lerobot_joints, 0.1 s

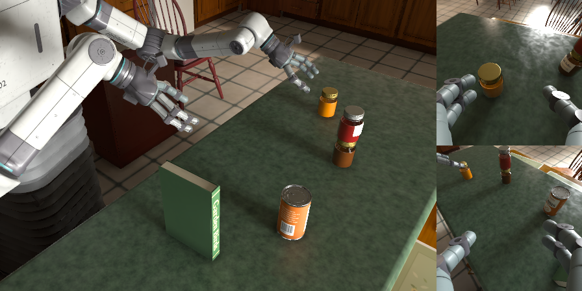R joints 68 34 -49 116 -133 78 -59, 577 0 238, 64 42 -64, 55 -83 0, 91, tips 0 -55 146, 12 53 147, -12 53 147. L joints 40 38 -19 91 29 -58 109, 784 443 133, 81 1 -58, 1 -100 0, 91, tips 0 55 145, 12 -53 146, -12 -53 146. Torso joints 225. Camera 913 -660 709, -29 74 -61, 93 36 0
{"right_j1.pos": 67.9, "right_j2.pos": 33.6, "right_j3.pos": -48.7, "right_j4.pos": 116.0, "right_j5.pos": -132.5, "right_j6.pos": 77.7, "right_j7.pos": -59.4, "right_grip.pos": 72, "right_thumb_x.pos": 0.0, "right_thumb_y.pos": -54.7, "right_thumb_z.pos": 145.7, "right_index_x.pos": 11.5, "right_index_y.pos": 52.9, "right_index_z.pos": 146.9, "right_middle_x.pos": -11.5, "right_middle_y.pos": 52.9, "right_middle_z.pos": 146.6, "left_j1.pos": 40.2, "left_j2.pos": 38.1, "left_j3.pos": -19.0, "left_j4.pos": 91.3, "left_j5.pos": 28.6, "left_j6.pos": -57.6, "left_j7.pos": 109.0, "left_grip.pos": 72, "left_thumb_x.pos": 0.0, "left_thumb_y.pos": 54.5, "left_thumb_z.pos": 145.4, "left_index_x.pos": 11.5, "left_index_y.pos": -53.2, "left_index_z.pos": 146.4, "left_middle_x.pos": -11.5, "left_middle_y.pos": -53.2, "left_middle_z.pos": 146.4, "t1.pos": 224.6}

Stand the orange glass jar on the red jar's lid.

{"right_j1.pos": 67.9, "right_j2.pos": 33.6, "right_j3.pos": -48.7, "right_j4.pos": 115.9, "right_j5.pos": -132.5, "right_j6.pos": 77.7, "right_j7.pos": -59.4, "right_grip.pos": 73, "right_thumb_x.pos": 0.0, "right_thumb_y.pos": -55.4, "right_thumb_z.pos": 145.8, "right_index_x.pos": 11.5, "right_index_y.pos": 53.2, "right_index_z.pos": 146.9, "right_middle_x.pos": -11.5, "right_middle_y.pos": 53.2, "right_middle_z.pos": 146.6, "left_j1.pos": 38.2, "left_j2.pos": 38.3, "left_j3.pos": -17.5, "left_j4.pos": 88.2, "left_j5.pos": 27.4, "left_j6.pos": -54.8, "left_j7.pos": 109.3, "left_grip.pos": 72, "left_thumb_x.pos": 0.0, "left_thumb_y.pos": 54.2, "left_thumb_z.pos": 145.5, "left_index_x.pos": 11.5, "left_index_y.pos": -53.6, "left_index_z.pos": 146.3, "left_middle_x.pos": -11.5, "left_middle_y.pos": -53.3, "left_middle_z.pos": 146.3, "t1.pos": 224.6}
